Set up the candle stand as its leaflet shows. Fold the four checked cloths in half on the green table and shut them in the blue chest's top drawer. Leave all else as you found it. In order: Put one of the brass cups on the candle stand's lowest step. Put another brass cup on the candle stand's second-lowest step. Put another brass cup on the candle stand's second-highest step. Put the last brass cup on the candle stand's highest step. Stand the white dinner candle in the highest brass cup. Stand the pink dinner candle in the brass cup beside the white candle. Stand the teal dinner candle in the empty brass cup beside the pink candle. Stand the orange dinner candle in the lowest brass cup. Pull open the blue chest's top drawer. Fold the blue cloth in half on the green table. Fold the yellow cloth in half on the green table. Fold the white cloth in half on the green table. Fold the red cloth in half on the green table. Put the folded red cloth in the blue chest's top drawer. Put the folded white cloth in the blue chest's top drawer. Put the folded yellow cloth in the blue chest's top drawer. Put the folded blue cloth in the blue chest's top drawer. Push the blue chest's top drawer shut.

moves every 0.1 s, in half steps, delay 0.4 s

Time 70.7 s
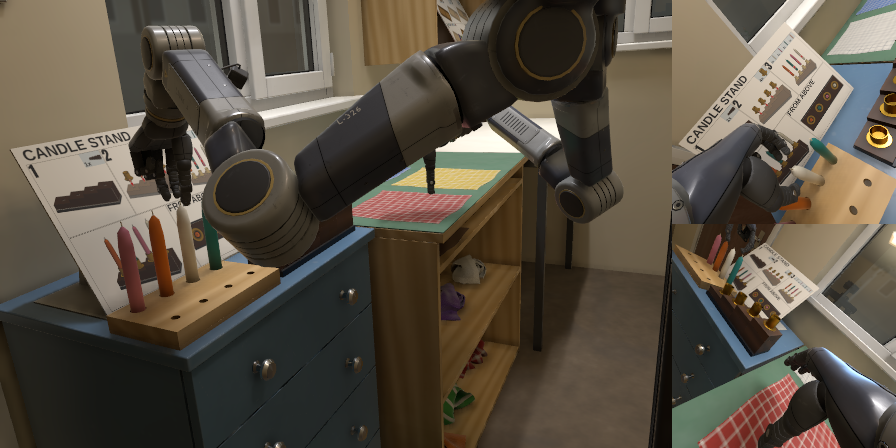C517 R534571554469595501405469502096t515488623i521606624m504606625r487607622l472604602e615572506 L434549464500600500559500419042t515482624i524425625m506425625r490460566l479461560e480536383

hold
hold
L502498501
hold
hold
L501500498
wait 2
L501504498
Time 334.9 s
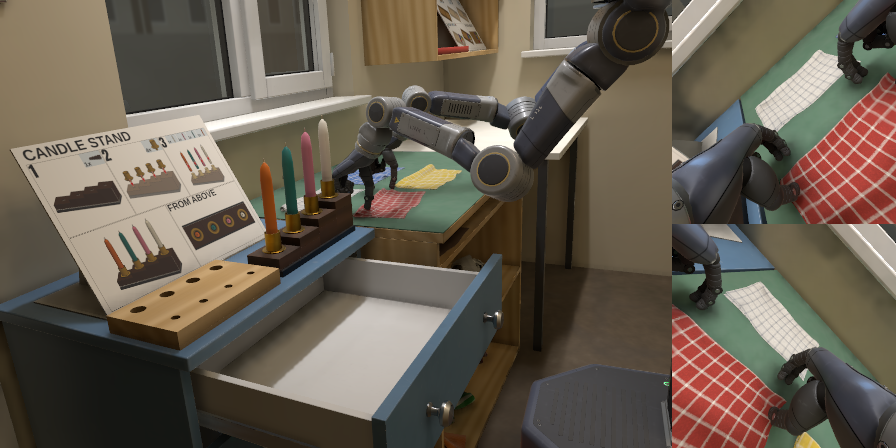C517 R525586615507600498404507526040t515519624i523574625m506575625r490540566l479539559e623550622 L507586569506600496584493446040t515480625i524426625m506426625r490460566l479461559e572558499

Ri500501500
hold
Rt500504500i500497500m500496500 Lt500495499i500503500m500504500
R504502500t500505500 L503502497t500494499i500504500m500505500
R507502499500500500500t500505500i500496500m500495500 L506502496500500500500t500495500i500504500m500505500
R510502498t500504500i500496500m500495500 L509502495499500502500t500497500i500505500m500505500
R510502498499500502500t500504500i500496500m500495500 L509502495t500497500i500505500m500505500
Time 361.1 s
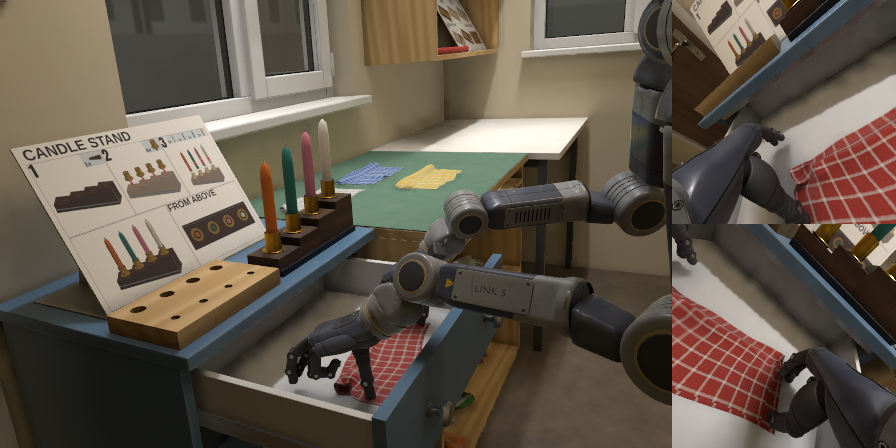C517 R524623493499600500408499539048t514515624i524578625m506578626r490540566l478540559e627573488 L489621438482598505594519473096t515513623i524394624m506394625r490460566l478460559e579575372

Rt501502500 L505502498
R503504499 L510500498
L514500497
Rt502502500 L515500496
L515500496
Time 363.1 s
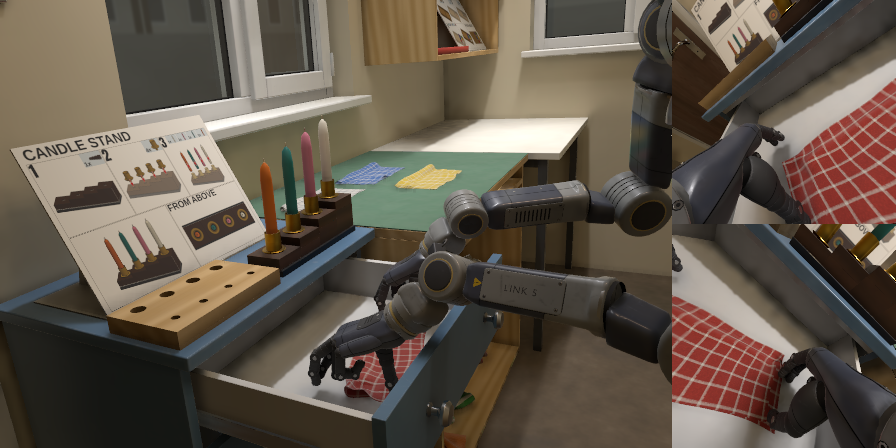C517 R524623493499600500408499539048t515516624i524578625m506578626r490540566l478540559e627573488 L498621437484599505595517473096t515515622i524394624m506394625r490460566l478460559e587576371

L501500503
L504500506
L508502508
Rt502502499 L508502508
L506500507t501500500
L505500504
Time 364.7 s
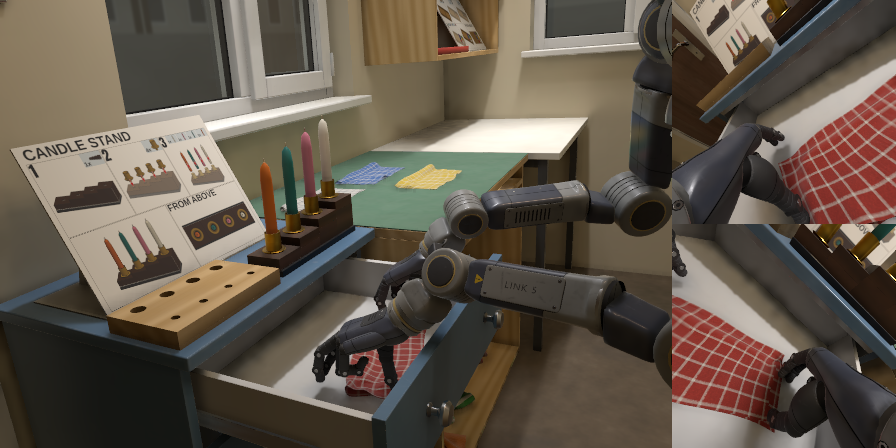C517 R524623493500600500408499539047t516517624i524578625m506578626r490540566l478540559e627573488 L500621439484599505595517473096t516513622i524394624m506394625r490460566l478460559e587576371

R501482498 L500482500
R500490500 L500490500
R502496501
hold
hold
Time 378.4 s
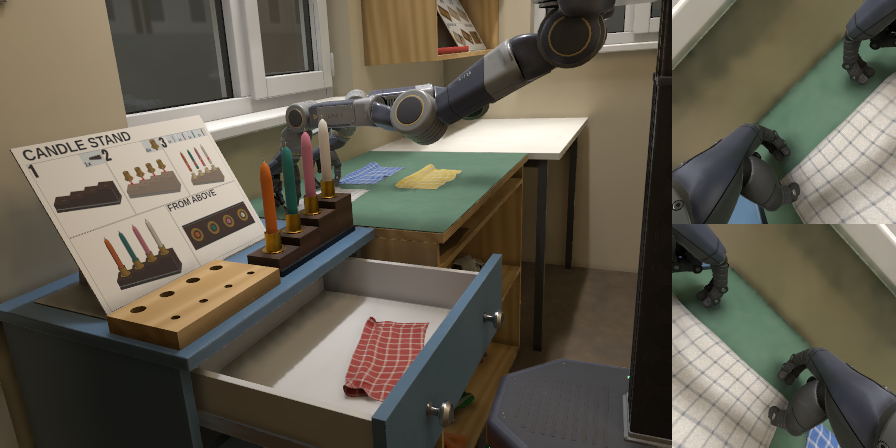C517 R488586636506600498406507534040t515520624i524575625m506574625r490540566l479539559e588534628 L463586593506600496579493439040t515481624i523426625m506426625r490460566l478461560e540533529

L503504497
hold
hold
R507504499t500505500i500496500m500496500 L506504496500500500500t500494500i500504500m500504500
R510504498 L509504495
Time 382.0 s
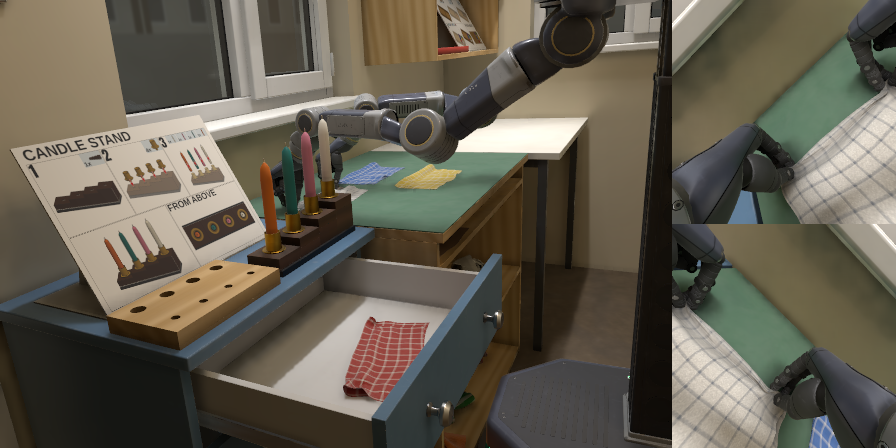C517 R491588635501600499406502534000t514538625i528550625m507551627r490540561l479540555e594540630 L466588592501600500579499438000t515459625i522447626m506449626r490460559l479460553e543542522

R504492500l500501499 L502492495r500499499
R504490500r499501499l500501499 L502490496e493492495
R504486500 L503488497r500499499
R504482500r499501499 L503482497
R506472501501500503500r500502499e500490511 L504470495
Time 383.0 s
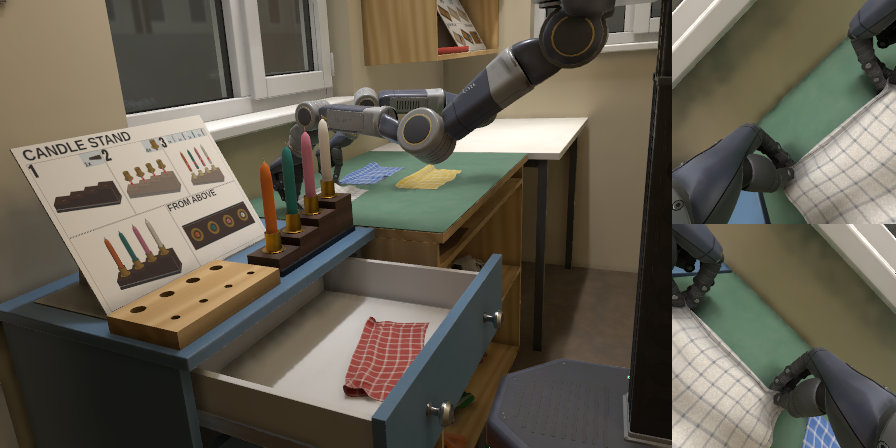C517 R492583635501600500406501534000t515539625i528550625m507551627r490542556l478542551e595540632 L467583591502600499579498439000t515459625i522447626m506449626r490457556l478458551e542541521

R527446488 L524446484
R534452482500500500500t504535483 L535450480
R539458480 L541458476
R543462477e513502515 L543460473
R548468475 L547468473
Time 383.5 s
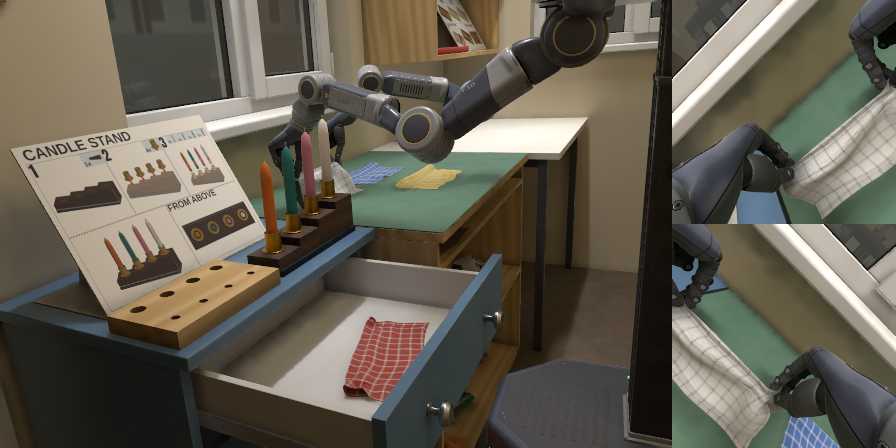C517 R494569634501600500406501534000t515539625i528550626m507551627r490543556l478542551e595537635 L469569589500600500579500439000t515459625i522447626m506449626r490457556l478458551e541541518

R551474474 L550474472
R553482473 L552484470
R555492469 L553492469
R555498469 L556498468
R555498469 L556498468e518524475
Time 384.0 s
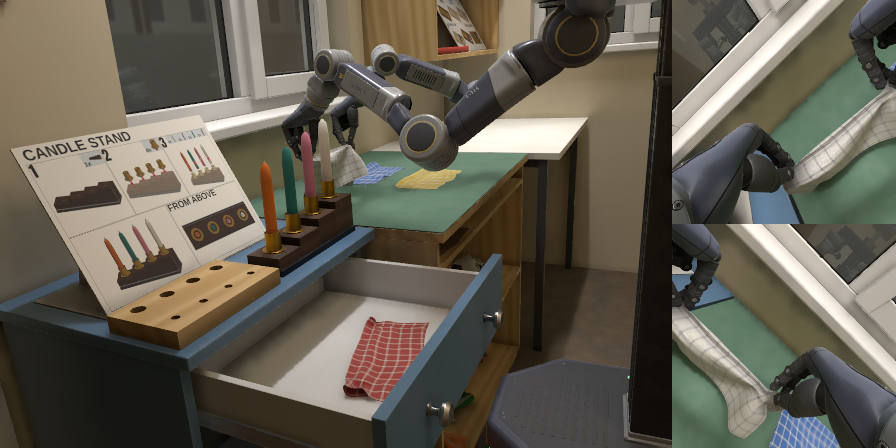C517 R504557628500600501406499534000t515539625i528550626m507551627r490543556l478542551e599538638 L479557584500600501579501439000t515459625i522447626m506449626r490457556l478458551e543544513

R557500470 L556498468
R557500470e521518503 L556500468
R555500469e519516502 L556500468
R554500471e519518497 L556498468
R557500470e518518495 L555498469
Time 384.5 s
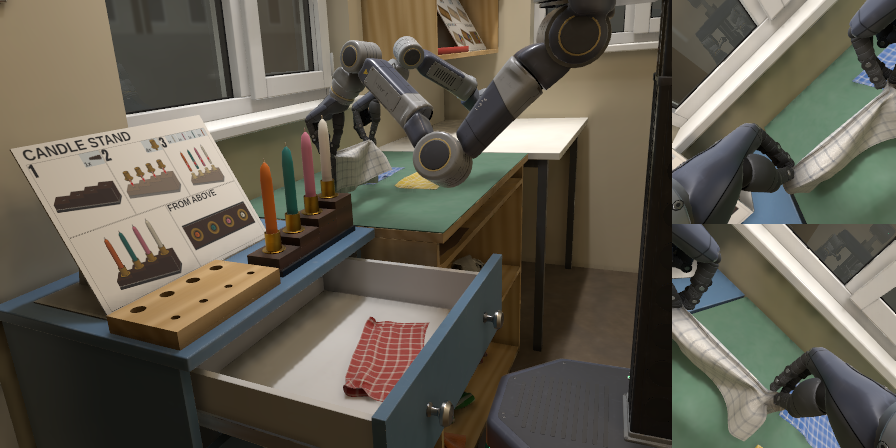C517 R518554620500600500406499534000t514539625i528550626m507551627r490543556l478542551e605545639 L493554576500600501579501439000t515459625i522447626m506449626r490457556l478458551e548552507

R557498470e517516496 L555500469
R555500469 L556500468
R555500469 L556500468
R551500472 L550500472
R543500477 L544498475
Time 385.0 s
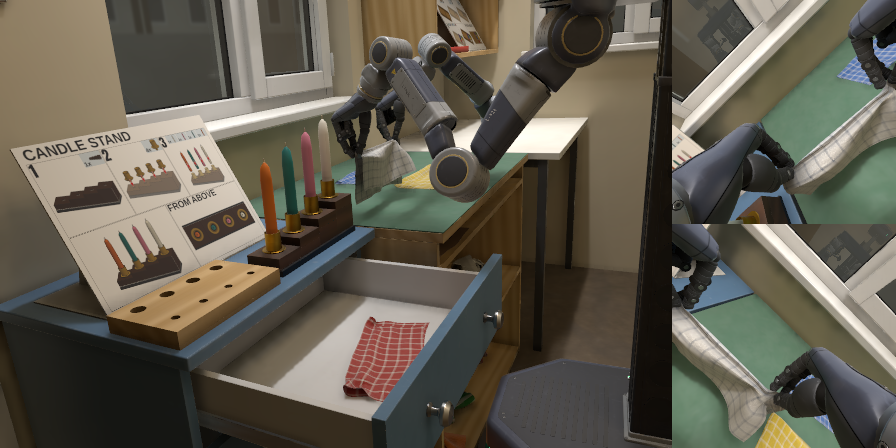C517 R534554611500600500406500534000t514539625i528550626m507551627r490543556l478542551e610550638 L510554567500600501579501439000t515459625i522447626m506449626r490457556l478458551e555559503

R531500483 L532498481
R520500489 L520500489
R511500494 L510500493
R503500497500500500500 L503500497
hold
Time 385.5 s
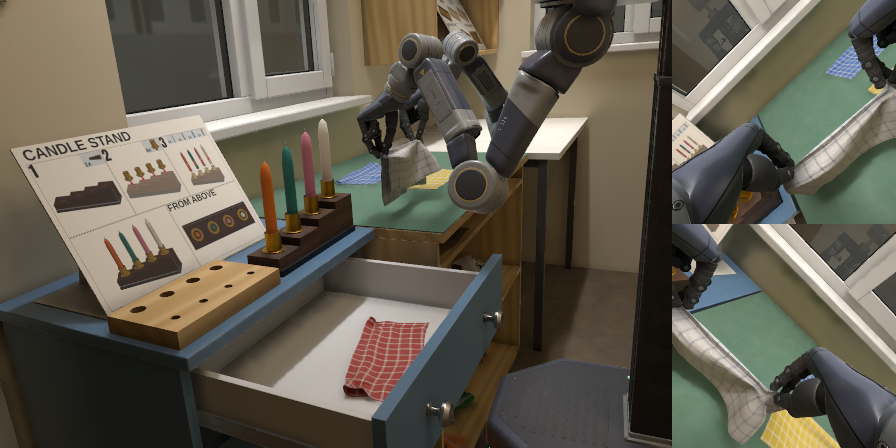C517 R548554604500600500406500534000t514539625i528550626m507551627r490543556l478542551e614554636 L523554559500600501579501439000t515459625i522447626m506449626r490457556l478458551e562564500

hold
hold
hold
hold
hold
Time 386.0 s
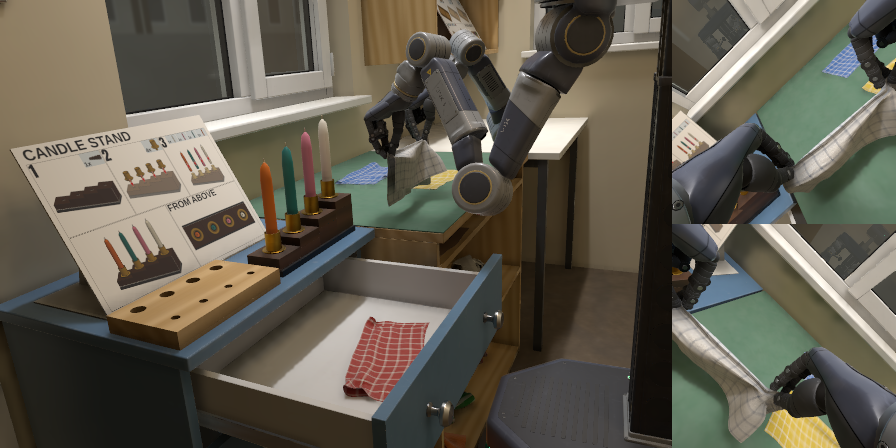C517 R550554603500600500406500534000t514539625i528550626m507551627r490543556l478542551e615555636 L526554558500600500579500439000t515459625i522447626m506449626r490457556l478458551e563565499

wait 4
B499504500
B496512500
R502498496 B494520500
B491528500
B489536500
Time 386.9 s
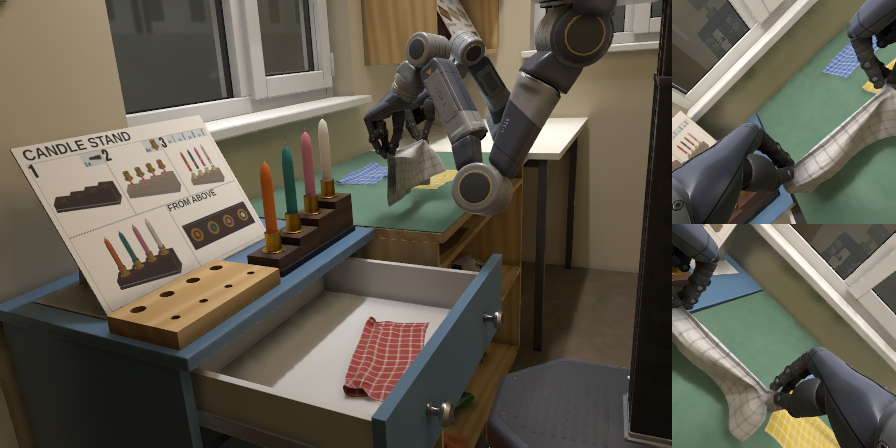C517 R551554603500600500406500534000t514539625i528550626m507551627r490543556l478542551e614555636 L526554558500600500579500439000t515459625i522447626m506449626r490457556l478458551e563565499

B487543500
B485548500
B483553499
B482558499
B481561500
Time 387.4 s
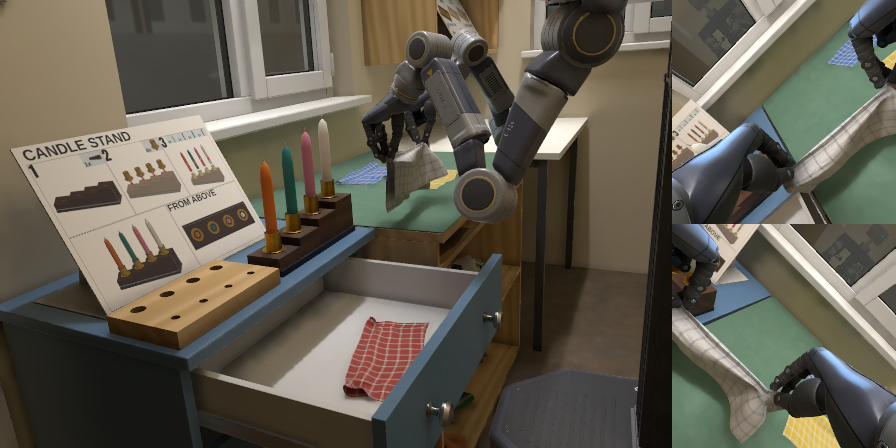C517 R548554587500600500406500534000t514539625i528550626m507551627r490543556l478542551e612555623 L524554543500600500579500439000t515459625i522447626m506449626r490457556l478458551e561565486

B481564500
B480566500
B480566500
B480565500
B480564500
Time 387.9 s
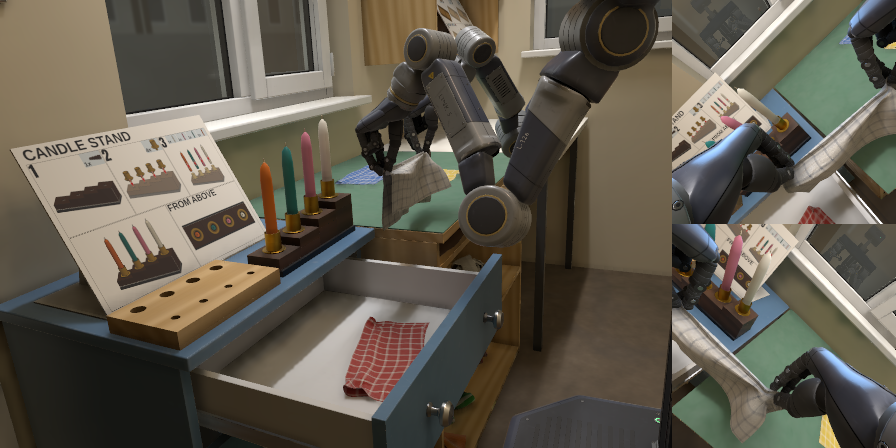C517 R544554555500600500406500535000t515539625i528550626m507551627r490543556l478542551e608555591 L519554510500600500579500439000t515459625i522447626m506449626r490457556l478458551e557565455

B480562500
B482558499
B484554499
B485549500
B486543500
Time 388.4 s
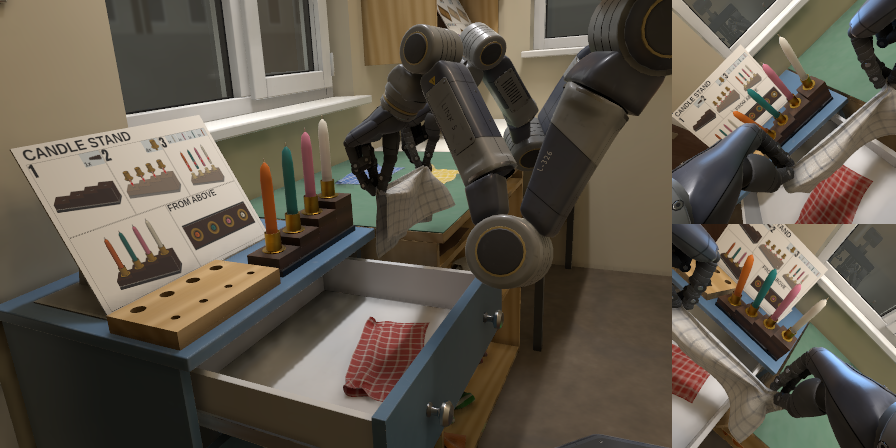C517 R538554517500600500406500535000t515539625i528550626m507551627r490543556l478542551e602555554 L513554473500600500579500439000t515459625i522447626m506449626r490457556l478458551e551565418

B489536500
B491529500
B493522500
B496514500
hold
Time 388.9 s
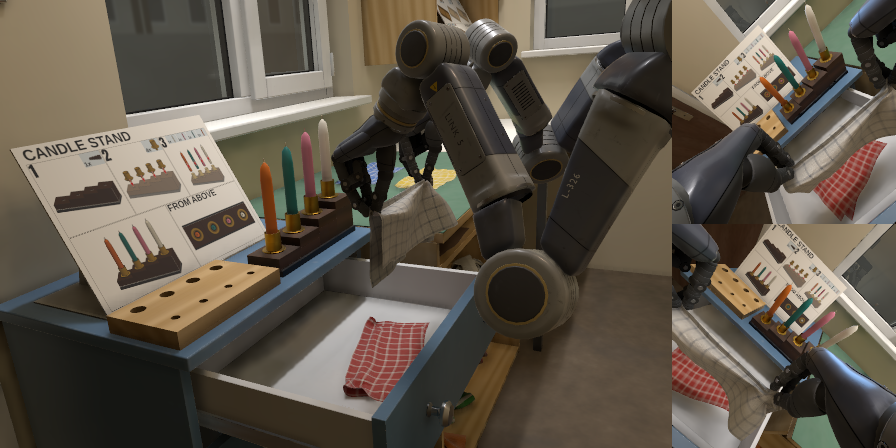C517 R534554489500600501406500535000t515539625i528550626m507551627r490543556l478542551e598555524 L509554444500600501579500439000t515459625i522447626m506449626r490457556l478458551e546565388

hold
hold
hold
hold
hold
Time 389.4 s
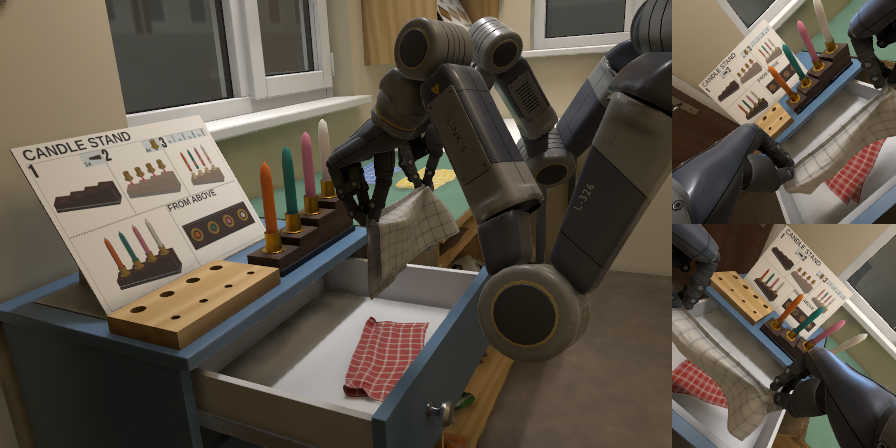C517 R532554480500600501406500535000t515539625i528550626m507551627r490543556l478542551e596555513 L507554436500600501579500439000t515459625i522447626m506449626r490457556l478458551e545565377

hold
hold
hold
hold
hold
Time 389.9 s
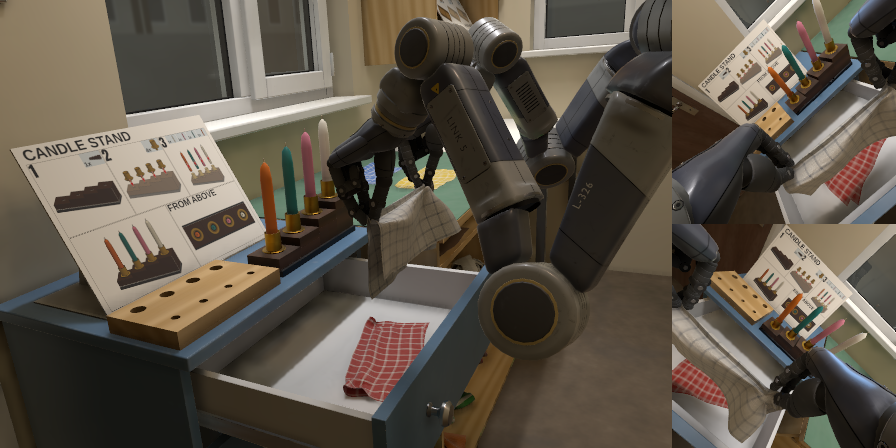C517 R532554480500600500406500535000t515539625i528550626m507551627r490543556l478542551e596555513 L508554436500600500579500439000t515459625i522447626m506449626r490457556l478458551e545565377

hold
hold
hold
hold
hold
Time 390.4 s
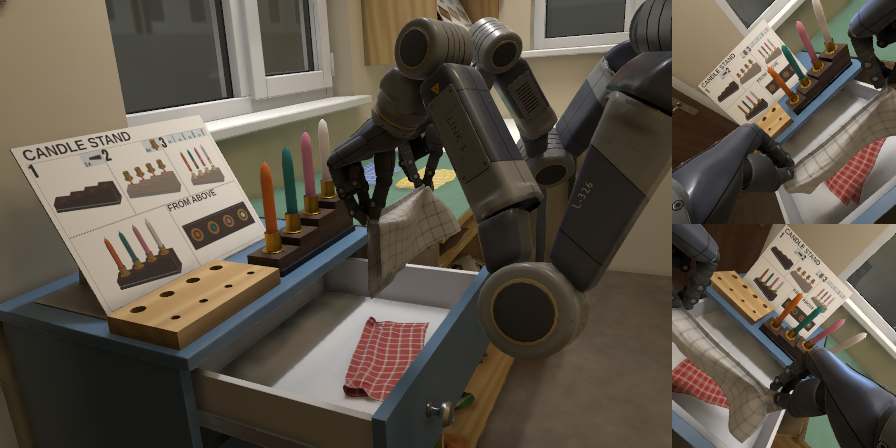C517 R532554481500600500406500535000t515539625i528550626m507551627r490543556l478542551e596555513 L508554436500600500579500439000t515459625i522447626m506449626r490457556l478458551e545565377

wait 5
R503504499 L503504499
R501510498 L501510498
R501522498 L501520498
R500532500 L498530499
R500540500 L499540497
R499544497 L499546497
R499546497 L501546498
R498548499 L499546497
R498548499 L499546497
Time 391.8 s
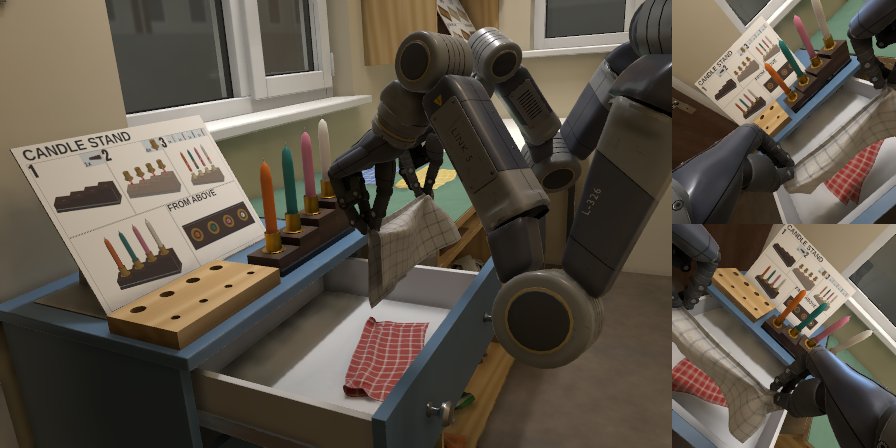C517 R532558480500600500406500535000t515539625i528550626m507551627r490543556l478542551e600558512 L507558436500600500579500438000t515459625i522447626m506449626r490457556l478458551e549567376

R498546499e534518487 L499546497
R501546498e533516488 L499546497
R501548498 L499546497
R498548499 L499546497
R498548499 L499546497
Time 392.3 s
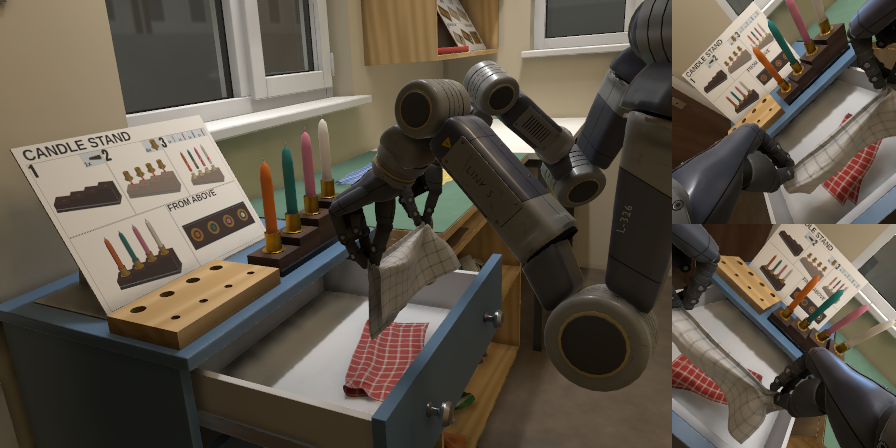C517 R532571480500600500406500535000t514539625i528550626m507551627r490543556l478542551e609564508 L507571436501600500579500438000t515459625i522447626m506449626r490457556l478458551e562572375

R498548499 L498546499
R498548499 L496546498
R495546502 L493544501
R490544507e517504492 L489542506
R479536513501498503500e505500504 L480534511501500503500
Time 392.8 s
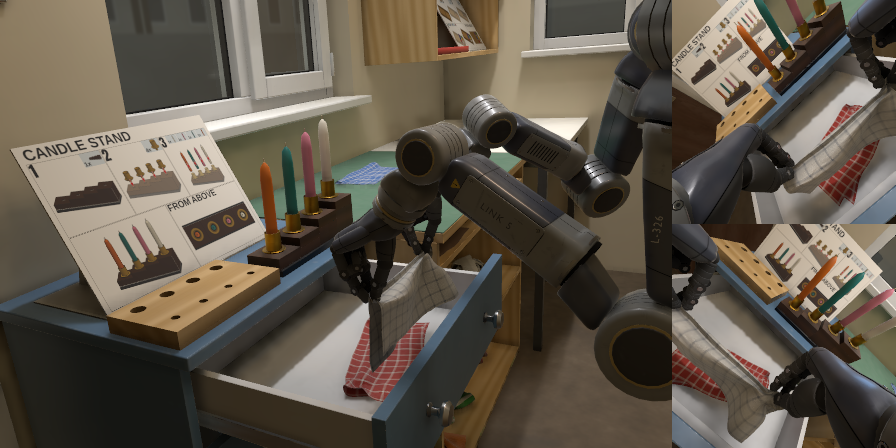C517 R531584480500600500406500535000t514539625i528550626m507551627r490543556l478542551e617569503 L506584435500600500579500438000t515459625i522447626m506449626r490457556l478458551e574575375

R470530518500498504500e494496508 L471526516502500505500
R468526519500500504500 L466522518
R467522520502500505500 L466522518503500503500
R468524519502500505500 L466522518505500504500
R468526519501500507500 L467524516506500507500
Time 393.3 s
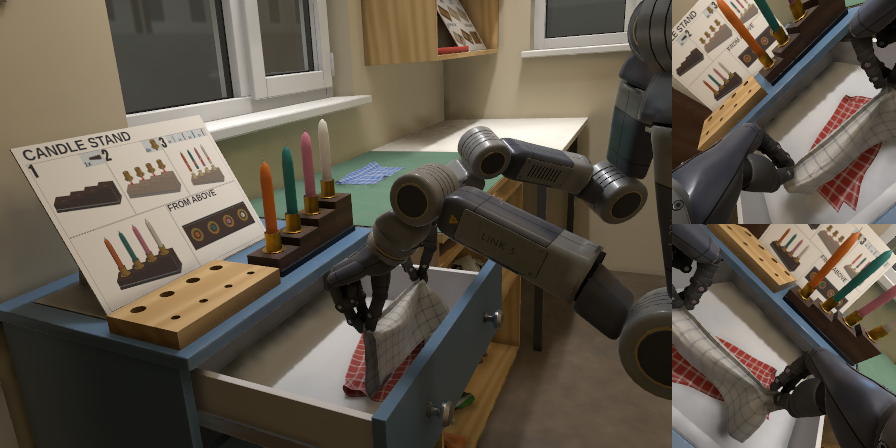C517 R529595481500600500406500535000t514539625i528550626m507551627r490543556l478542551e622571500 L504595436500600500579500438000t515459625i522447626m506449626r490457556l478458551e578575375

R470528519503500508500 L469526517506500507500
R470530518503500508500 L471526516506500507500
R470530518503500508500 L469526515504500506500
R470530518503500508500 L469526517504500506500
R470532518503500508500 L471528516507500510500
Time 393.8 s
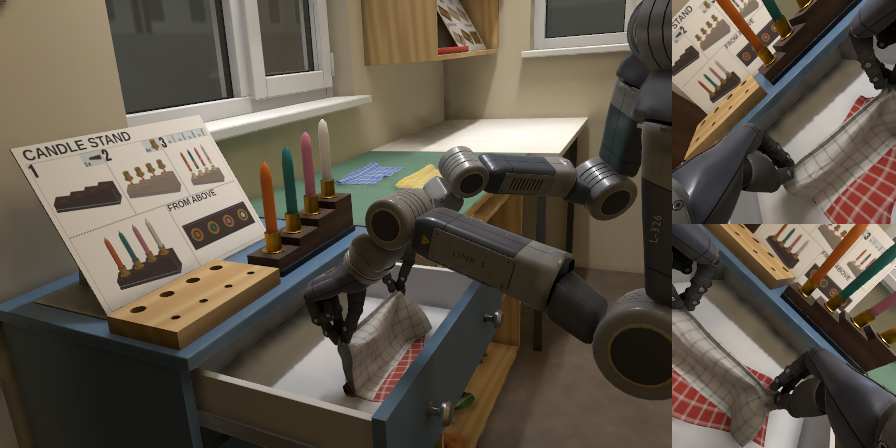C517 R519602486496600501406496534000t514539625i528550626m507551627r490543556l478542551e619569502 L495602442497600503579504438000t515459625i522447626m506449626r490457556l478458551e572575375

R473532517504500511500 L472530514509500510500
R476532516505500513500e496500500 L474532515509500510500
R477534514505498513500e496500500 L475530513509500510500
R477532514504498511500e491498500 L477526512507500510500
R481526513503500508500 L477522512504500506500
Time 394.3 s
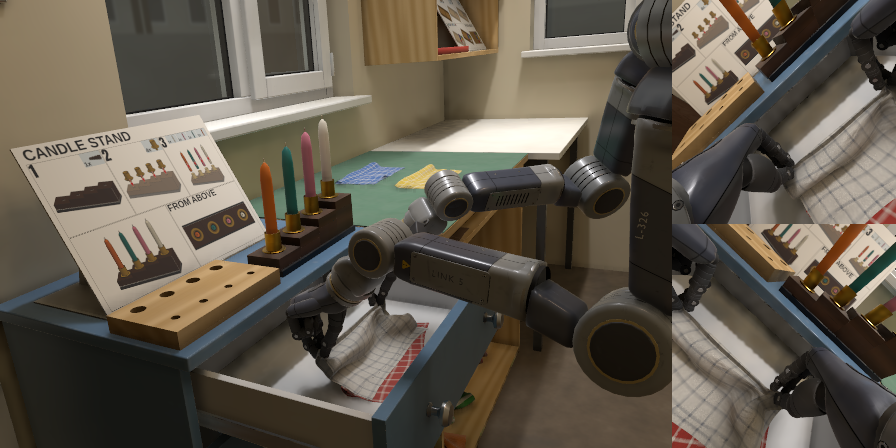C517 R510611491489599504407488535000t514539625i528550626m507551627r490543556l478542551e616568503 L485611447490599507578512439000t515459625i522447626m506449626r490457556l478458551e568574375

R485516509 L483514510503500503500
R490508507 L489506506
hold
hold
R502500501
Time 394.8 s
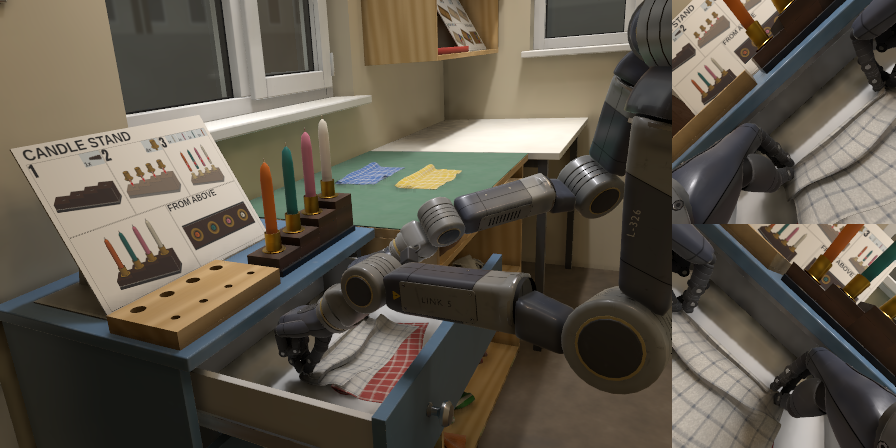C517 R503619495480598507408478534000t514539625i528550625m507551627r490543556l478542551e614568503 L478620451483598513577521440000t515459625i522447626m506449626r490457556l478458551e565573376

hold
hold
R503494499 L501494498
R505488498 L503486497498500499500e496498494
R511476496499500497500 L510476493e497498492
R513466495498500495500 L512466492497500497500e502500496
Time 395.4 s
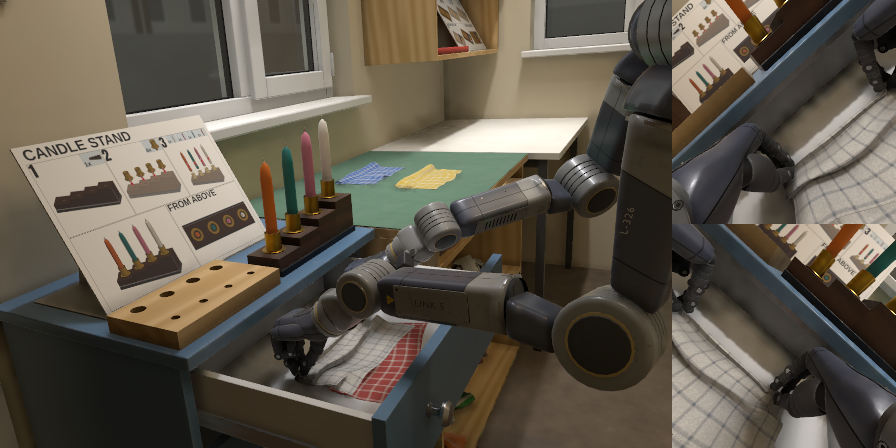C517 R501621496479597508409478534000t514539625i528550625m507551627r490543556l478542551e613568503 L477621452482597514577523440000t515459625i522447626m506449626r490457556l478458551e563573376

R516458494498500495500 L515458491496500494500e503502499
R517454490498500495500 L519452491e503502499
R520452489499498493500 L521452487495500496500
R523452488499498493500 L523454486495500496500
R525454487498500495500 L523454486495500496500
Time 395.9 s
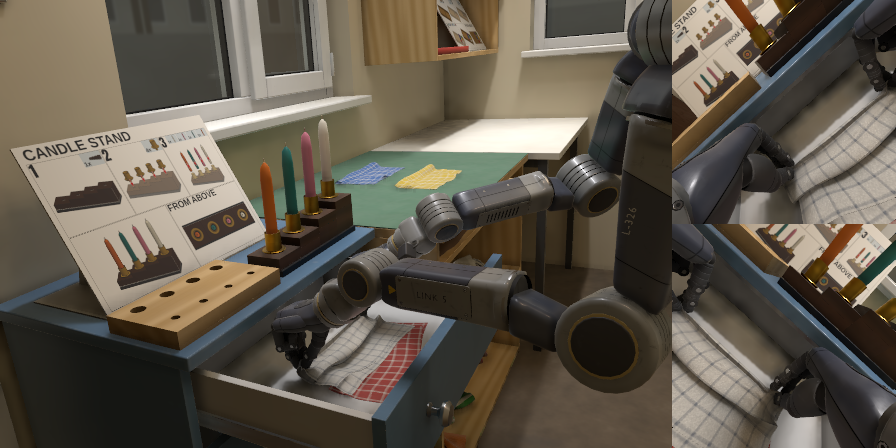C517 R503616495481598507408480534000t514539625i528550625m507551627r490543556l478542551e614568504 L478616451484598513577521440000t515459625i522447626m506449626r490457556l478458551e564573375

R525456487498500495500 L524454484496500494500
R525456487499500493500e497494512 L526454485496500494500
R525456487499500493500e494492513 L526456485495500496500
R526458485498500495500e496494509 L526458485495500496500
R528458486498500495500 L529458484496502494500
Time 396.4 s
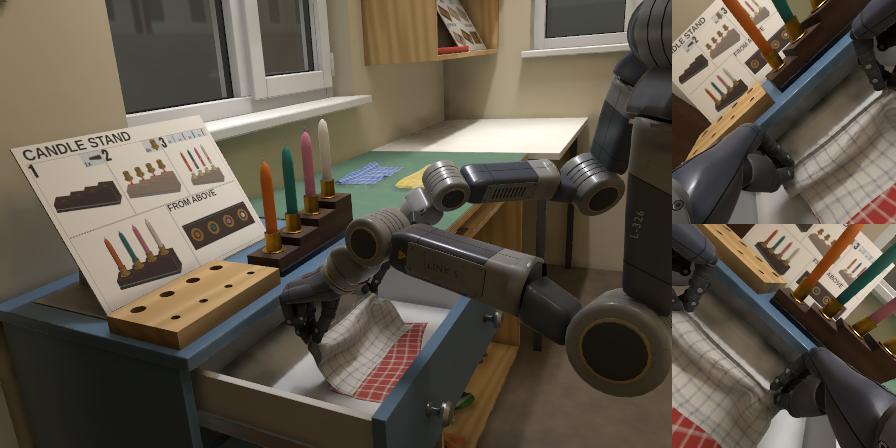C517 R508604492485599505407484534000t514539625i528550625m507551627r490543556l478542551e615568505 L483605448487599510578516439000t515459625i522447626m506449626r490457556l478458551e566574374

R531462483499500493500 L532462481496502494500
R537468481499500493500 L536468478495500496500
R540476478498500495500 L541476476495500496500
R544486475498500495500 L544484475496500494500
R546492474498500495500 L546490474496500494500
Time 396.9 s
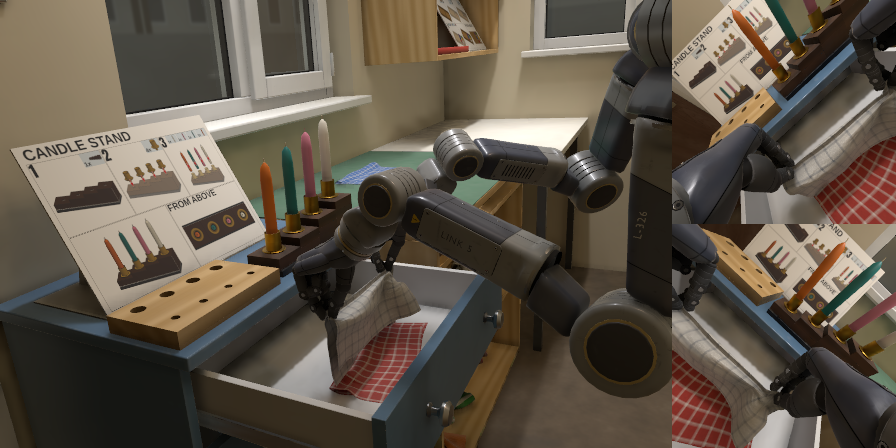C517 R516592488491600503407490534000t514539625i528550625m507551627r490543556l478542551e615567507 L491592444493600506578510439000t515459625i522447626m506449626r490457556l478458551e567574374

R545494476498500495500e518508488 L544494474495500496500
R540496478499500493500 L541496476495500496500
R534496482 L535496480495500496500
R525498487499498497500 L524498484
R517498492499498497500 L517498490
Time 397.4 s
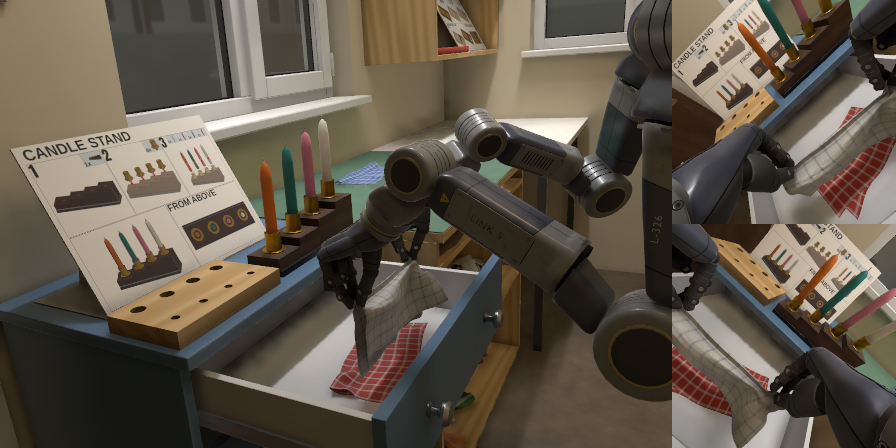C517 R527586482496600501406496535000t514539625i528550625m507551627r490543556l478542551e618569503 L502586438497600503579504439000t515459625i522447626m506449626r490457556l478458551e573575374

L509498495
R503500499
hold
hold
hold
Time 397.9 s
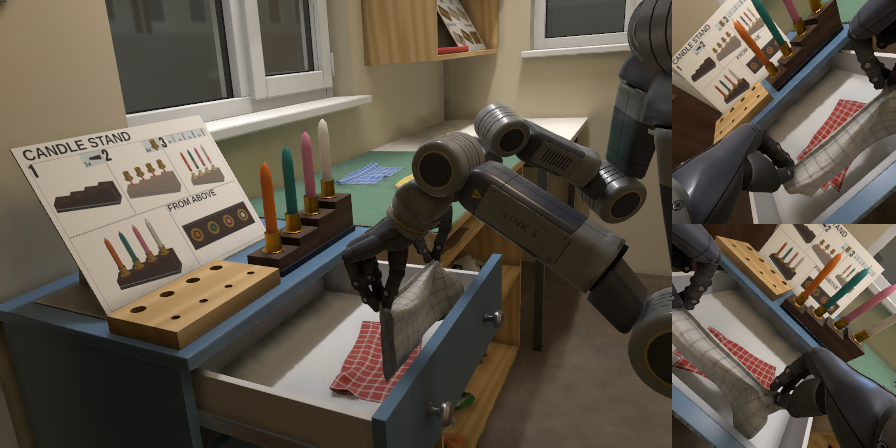C517 R535585477499600500406499534000t514539625i528550625m507551627r490543556l478542551e622571500 L510585433499600501579501439000t515459625i522447626m506449626r490457556l478458551e581576375

hold
R502498501
hold
hold
hold
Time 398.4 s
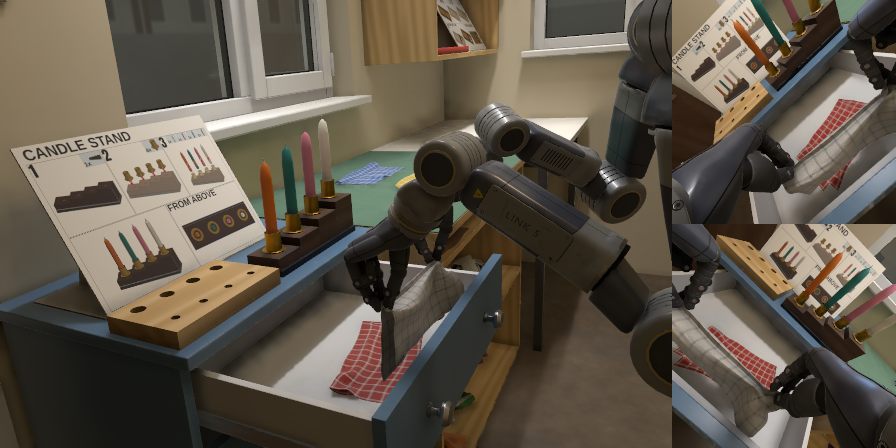C517 R535585477500600500406500534000t514539625i528550625m507551627r490543556l478542551e622571500 L511585433500600500579500439000t515459625i522447626m506449626r490457556l478458551e582576375

hold
hold
hold
R503502499 L503502497
R505508498 L503508497
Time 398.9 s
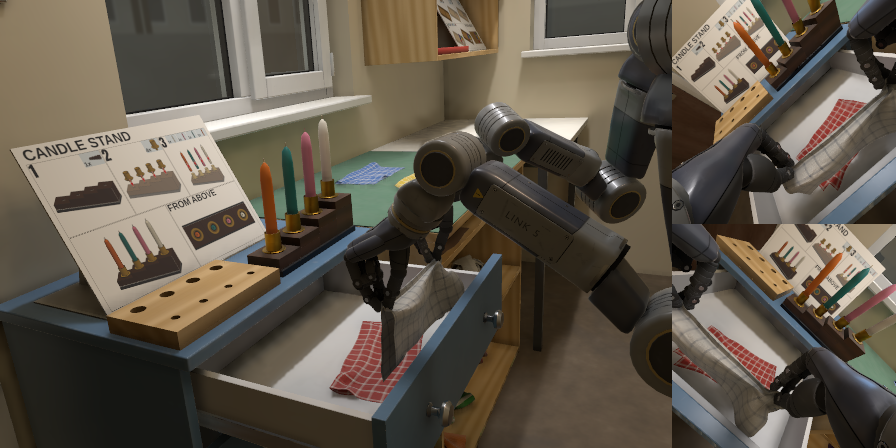C517 R535585477500600500406500534000t514539625i528550625m507551627r490543556l478542551e622571500 L511585433500600500579500439000t515459625i522447626m506449626r490457556l478458551e582576375

R507516499 L503516497
R505522498 L504522495
R497526501 L498526499
R489528506 L489528506
R482526512 L481526509
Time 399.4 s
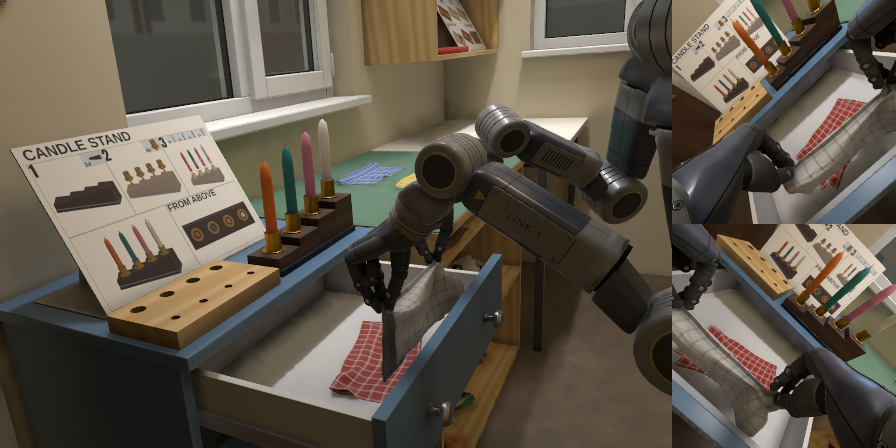C517 R535586477500600500406500534000t514539625i528550625m507551627r490543556l478542551e623571499 L511586433500600500579501439000t515459625i522447626m506449626r490457556l478458551e583576375

R479524513 L477524512
R478522515501500503500 L477522512
R478520515 L477520514503500503500
R477520514500500504500 L477518514
R476520516502500505500e492494514 L475518513503502503500
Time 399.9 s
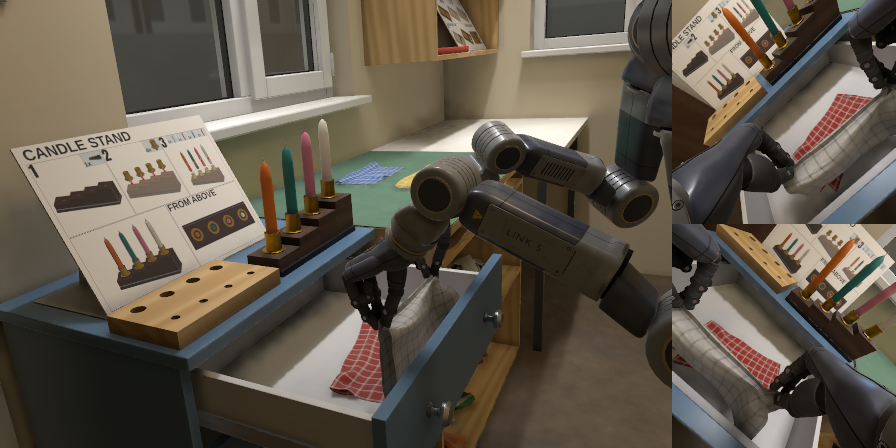C517 R533593478500600500406500534000t514539625i528550625m507551627r490543556l478542551e625572497 L509593434500600500579500439000t515459625i522447626m506449626r490457556l478458551e585576376

R476520516502500505500 L477520514503502503500
R477520514502500505500 L477520514503500503500
R477520514502500505500 L475518513504500506500
R477520514502500505500 L475518511504500506500
R476518516502500505500 L477520512504500506500
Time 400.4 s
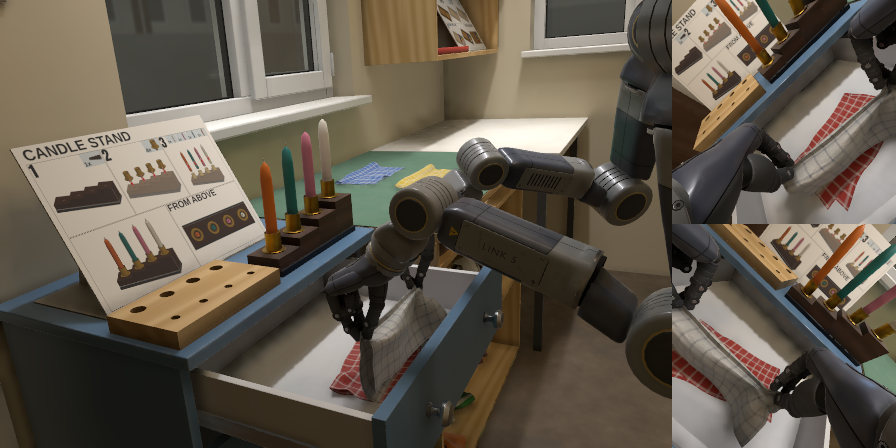C517 R527599482498600501406498534000t514539625i528550625m507551627r490543556l478542551e624571499 L502599438498600502579502438000t515459625i522447626m506449626r490457556l478458551e580576375

R476518516503500508500 L477520514504500506500
R477520514503500508500 L477520514505500504500
R477520514502500505500 L477518514505500504500
R477520514502500505500 L475518513504500506500
R477520514501500507500 L475520513504500506500
